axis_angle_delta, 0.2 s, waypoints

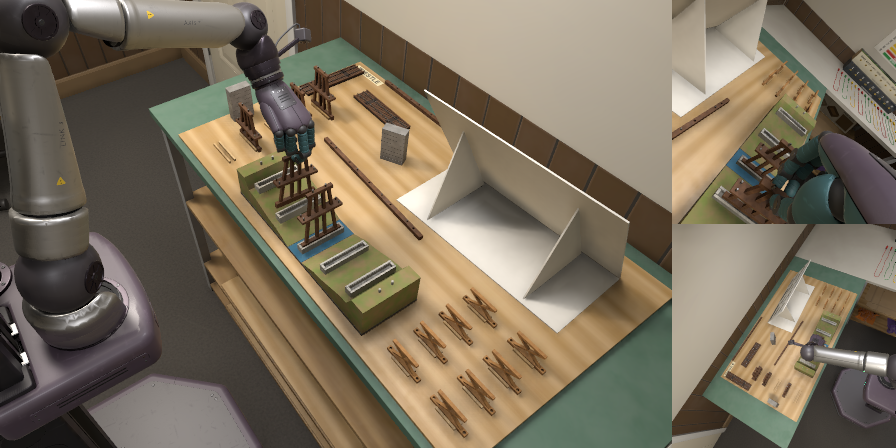R 507 59 187, -2 2 -100, 8 -100 -2, 3, tips 15 39 124, 21 58 124, 4 57 122, -10 40 66, -21 39 60. Base. Camera 115 -631 861, 38 55 -74, 82 -58 0

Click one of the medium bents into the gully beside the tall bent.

position: 0.0 -0.4 -0.6; rotation: 0.05 -0.05 -1.00 0.6; gripper: 0.0; thumb: 0.0 1.3 -0.5; index: 0.0 -0.5 -0.2; middle: 0.0 -0.6 -0.3; ring: 0.0 0.0 0.0; little: 0.0 0.0 0.0
base: 0.0 0.0 0.0
